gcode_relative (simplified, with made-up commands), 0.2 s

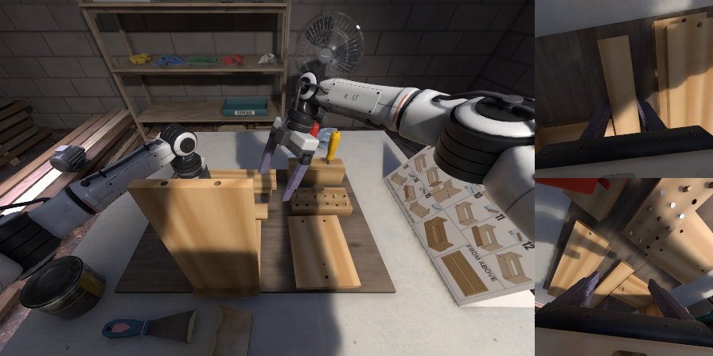R 565 -18 129, -19 33 -93, -87 -50 0, 115. L 542 197 24, 0 0 -100, 100 -1 0, 57. Base. Head 0 43. Camera 153 0 529, 73 0 -68, 0 -100 0

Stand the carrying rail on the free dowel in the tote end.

T2 G91 G1 X0.0 Y-0.1 Z7.3 A0.0 B0.0 C0.0 S46.7
